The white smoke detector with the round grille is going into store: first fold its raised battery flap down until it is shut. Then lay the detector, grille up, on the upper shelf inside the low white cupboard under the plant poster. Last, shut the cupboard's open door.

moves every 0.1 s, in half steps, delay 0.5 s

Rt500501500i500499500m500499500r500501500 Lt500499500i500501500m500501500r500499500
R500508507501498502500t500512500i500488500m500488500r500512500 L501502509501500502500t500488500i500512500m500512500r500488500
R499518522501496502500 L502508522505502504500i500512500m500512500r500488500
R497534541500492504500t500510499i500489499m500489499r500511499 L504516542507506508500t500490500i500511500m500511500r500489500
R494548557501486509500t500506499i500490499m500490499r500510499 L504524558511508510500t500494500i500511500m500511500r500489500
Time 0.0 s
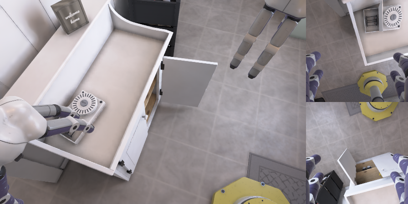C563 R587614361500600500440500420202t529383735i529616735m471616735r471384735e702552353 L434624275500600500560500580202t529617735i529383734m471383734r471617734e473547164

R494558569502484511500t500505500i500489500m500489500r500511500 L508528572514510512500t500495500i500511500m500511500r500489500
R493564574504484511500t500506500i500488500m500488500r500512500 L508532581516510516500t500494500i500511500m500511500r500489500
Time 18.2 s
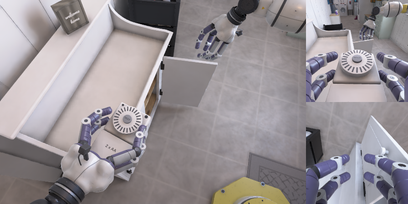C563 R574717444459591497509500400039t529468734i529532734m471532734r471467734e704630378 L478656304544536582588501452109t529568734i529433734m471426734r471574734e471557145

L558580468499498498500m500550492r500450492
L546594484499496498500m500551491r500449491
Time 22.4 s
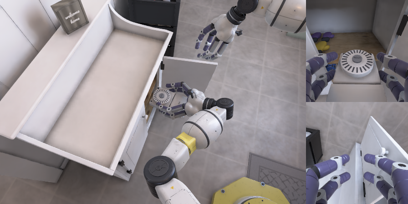C563 R574717444460591496509500400039t529468734i529532734m471532734r471467734e703630377 L519750384415538537540501591109t529568734i529433734m471426734r471574734e511691270

hold
hold
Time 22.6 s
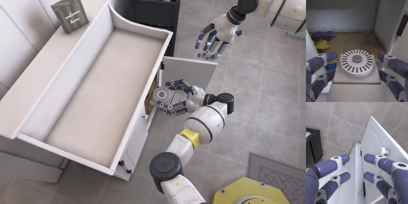C563 R574717444460591496509500400039t529468734i529532734m471532734r471467734e703630378 L519751387414539534537501593109t529568734i529433734m471426734r471574734e515691273

L479502508
L457504518
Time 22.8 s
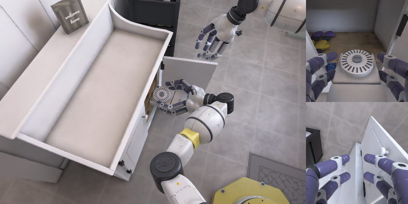C563 R574717444460591496509500400039t529468734i529532734m471532734r471467734e703630378 L519751387415539534538501593109t529568734i529433734m471426734r471574734e514691272

L431510529
L418512535
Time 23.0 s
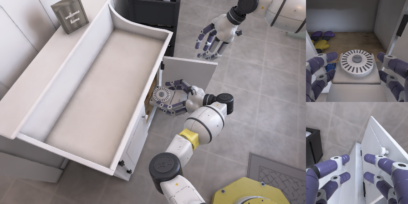C563 R574717444460591496509500400039t529468734i529532734m471532734r471467734e703630378 L519751387415539535538501592109t529568734i529433734m471426734r471574734e514691272

L407516539502502499500
L409518538
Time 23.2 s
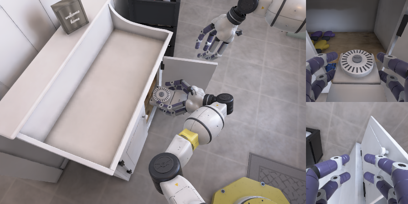C563 R574717444460591496509500400039t529468734i529532734m471532734r471467734e703630378 L519751387415539535538500592109t529568734i529433734m471426734r471574734e514691272

L412516536
L415512537
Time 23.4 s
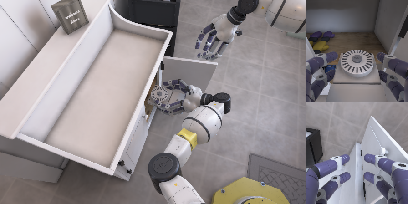C563 R574717444460591496509500400039t529468734i529532734m471532734r471467734e703630378 L514751388415539535538501593109t529568734i529433734m471426734r471574734e513691272

L418506535
L422502532
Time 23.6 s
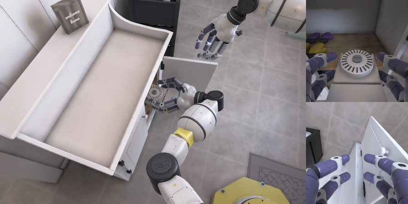C563 R574717444460591496509500400039t529468734i529532734m471532734r471467734e703630378 L503753393414539534537501593109t529568734i529433734m471426734r471574734e510689271

L423500531
L423498531
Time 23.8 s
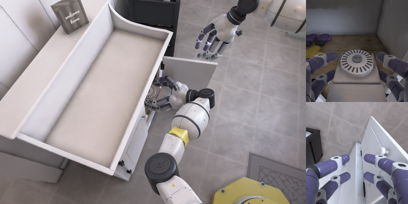C563 R574717444460591496509500400039t529468734i529532734m471532734r471467734e703630378 L495755396414539534537501593109t529568734i529433734m471426734r471574734e510688271

L424498533
L426498532
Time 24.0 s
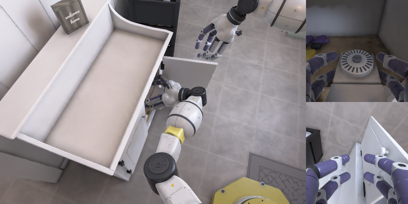C563 R574717444460591496509500400039t529468734i529532734m471532734r471467734e703630378 L483757401414538534537501593109t529568734i529433734m471426734r471574734e509687272

L435502527
L446506523
